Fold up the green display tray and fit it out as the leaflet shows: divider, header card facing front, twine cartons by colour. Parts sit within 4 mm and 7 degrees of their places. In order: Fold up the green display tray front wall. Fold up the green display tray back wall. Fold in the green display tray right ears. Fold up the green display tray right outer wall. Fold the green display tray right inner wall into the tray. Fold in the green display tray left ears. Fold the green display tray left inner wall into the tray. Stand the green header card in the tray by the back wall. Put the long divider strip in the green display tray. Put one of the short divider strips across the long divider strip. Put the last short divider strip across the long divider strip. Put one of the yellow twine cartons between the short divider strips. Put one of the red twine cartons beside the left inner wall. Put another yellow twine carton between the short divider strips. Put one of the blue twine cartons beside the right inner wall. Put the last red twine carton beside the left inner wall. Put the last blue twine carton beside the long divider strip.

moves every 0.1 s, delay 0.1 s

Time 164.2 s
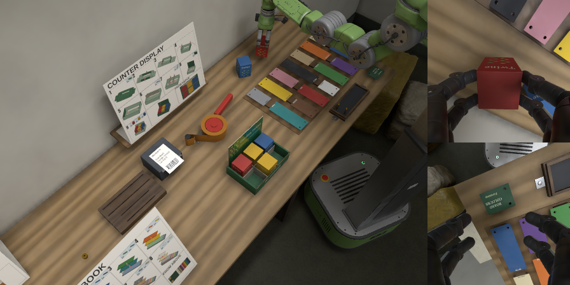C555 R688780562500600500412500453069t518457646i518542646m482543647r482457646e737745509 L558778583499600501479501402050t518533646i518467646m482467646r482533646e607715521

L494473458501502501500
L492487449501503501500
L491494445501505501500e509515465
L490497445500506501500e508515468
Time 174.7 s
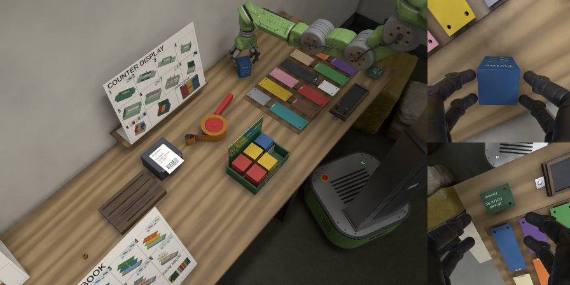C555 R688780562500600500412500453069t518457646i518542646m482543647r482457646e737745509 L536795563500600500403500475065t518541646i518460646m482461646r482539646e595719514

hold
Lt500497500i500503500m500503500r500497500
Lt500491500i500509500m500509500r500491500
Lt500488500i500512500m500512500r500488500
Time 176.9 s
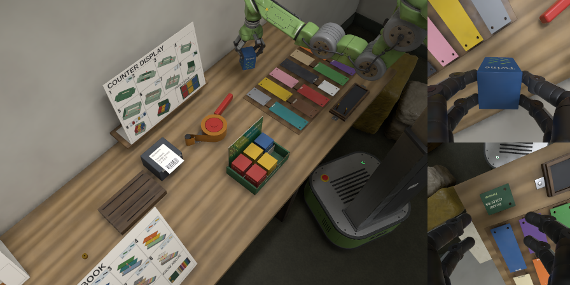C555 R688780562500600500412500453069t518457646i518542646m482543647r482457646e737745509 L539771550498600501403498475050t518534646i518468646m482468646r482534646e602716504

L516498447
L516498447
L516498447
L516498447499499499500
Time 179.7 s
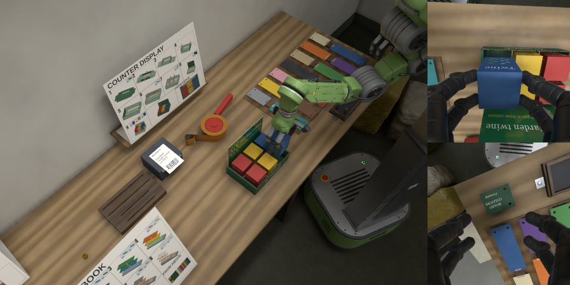C555 R688780562500600500412500453069t518457646i518542646m482543647r482457646e737745509 L562772443499600500433499425050t518534646i518468646m482468646r482533646e632730468

L501500499
L502499499
hold
hold
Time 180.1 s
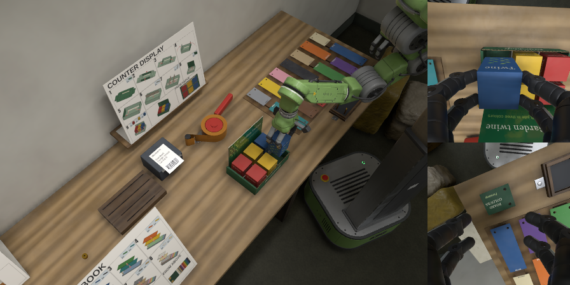C555 R688780562500600500412501453069t518457646i518542646m482543647r482457646e737745509 L562772442499600500433499425050t518534646i518468646m482468646r482533646e632730468

hold
L501520501
L502539502
L503538502498500501500
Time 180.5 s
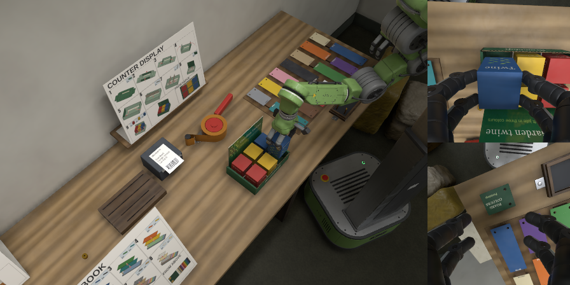C555 R688780562500600500412500453069t518457646i518542646m482543647r482457646e737745509 L562777443499600500433500425050t518534646i518468646m482468646r482533646e632732468

L503526502497500503500
L504521503495500505500
L506519505493500506500
L505515504494500505500
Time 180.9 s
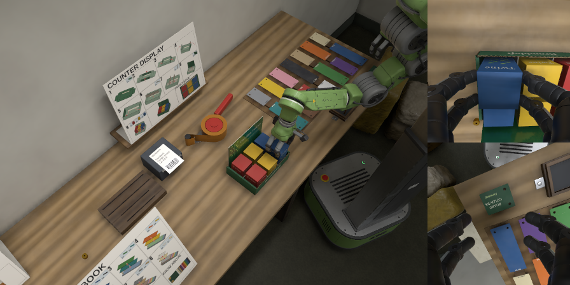C555 R688780562500600500412501453069t518457646i518542646m482543647r482457646e737745509 L563789444495600495434493426050t518534646i518468646m482468646r482533646e637740470

L503511502497500503500
L501508500
L500506500t500491498i500513497m500513497r500486497
Lt500497499i500504499m500505499r500495499
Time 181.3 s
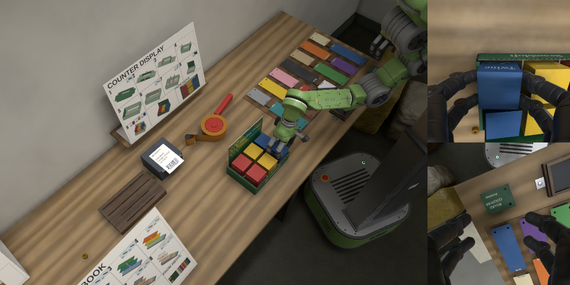C555 R688780562500600500412500453069t518457646i518542646m482543647r482457646e737745509 L564794445491599490434487426050t518534646i518468646m482468646r482533646e642743472

L502501500t500501500i500499500m500499500r500501500
Lt500501500i500499500m500499500r500501500
Lt500502500i500498500m500498500r500501500
Li500498500m500498500r500501500
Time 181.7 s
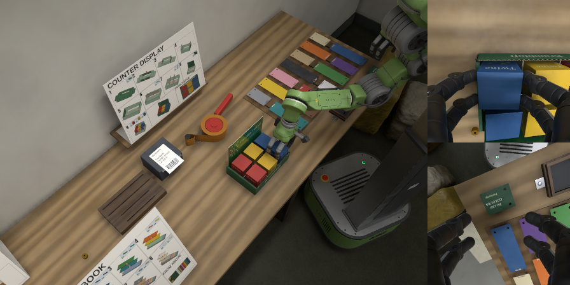C555 R688780562500600500412500453069t518457646i518542646m482543647r482457646e737745509 L564794444491599490434487426054t518536646i518466646m482466646r482536646e642743472

Lt500501500
L501500501r500501500
hold
L501499501
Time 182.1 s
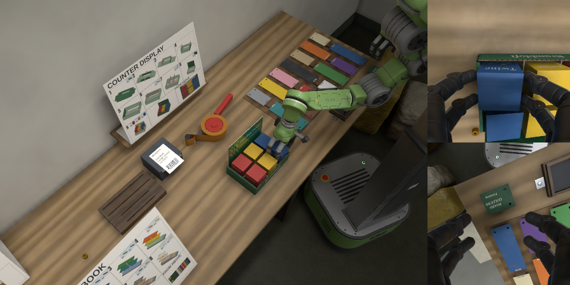C555 R688780562500600500412500453069t518457646i518542646m482543647r482457646e737745509 L564795445491599490434487426057t518537646i518464646m482465646r482537646e643743472

hold
L501497500
L501496500
L501493500
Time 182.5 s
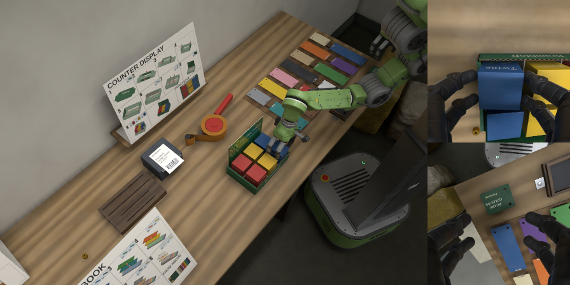C555 R688780562500600500412500453069t518457646i518542646m482543647r482457646e737745509 L564794445491599490434487426057t518537646i518464646m482464646r482537646e643743472

L501491500
L501488499
L500483499r500499500
L499470496i500499500m500499500
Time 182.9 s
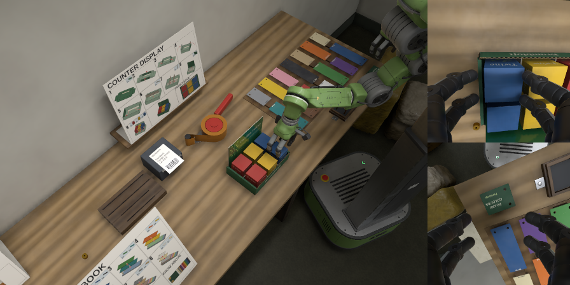C555 R688780562500600500412500453069t518457646i518542646m482543647r482457646e737745509 L564790445491599490434487426057t518537646i518464646m482464646r482537646e643742472

L498457492
L497452485i500498501m500498501r500500501
L495456481
L496472486t500500501
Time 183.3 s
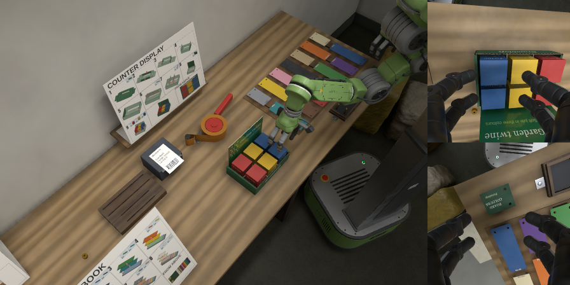C555 R688780562500600500412500453069t518457646i518542646m482543647r482457646e737745509 L563773441491599490434487426058t518537646i518463646m482463646r482537646e639736471

L499489494
hold
hold
hold
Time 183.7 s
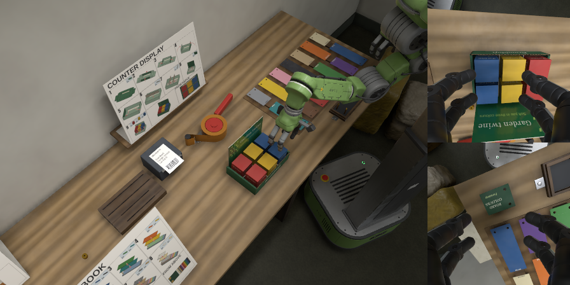C555 R688780562500600500412500453069t518457646i518542646m482543647r482457646e737745509 L562768438491599491434487426059t518537647i518462647m482462647r482537647e635732469

hold
hold
hold
hold
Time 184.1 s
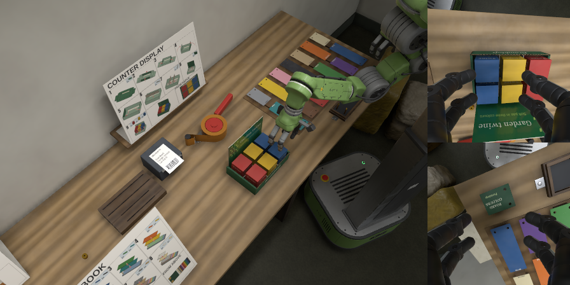C555 R688780562500600500412500453069t518457646i518542646m482543647r482457646e737745509 L562768438491599490434487426059t518537647i518462647m482462647r482537647e635732470

hold
hold
hold
hold
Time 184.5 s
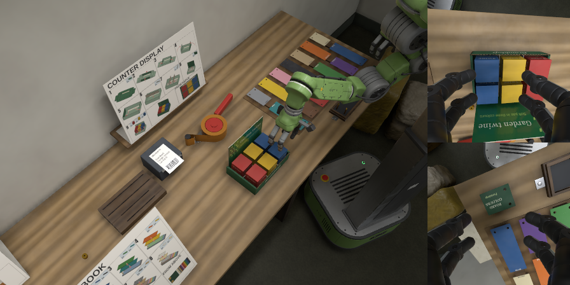C555 R688780562500600500412500453069t518457646i518542646m482543647r482457646e737745509 L562768438491599490434487426059t518537647i518462647m482462647r482537647e635732470

done
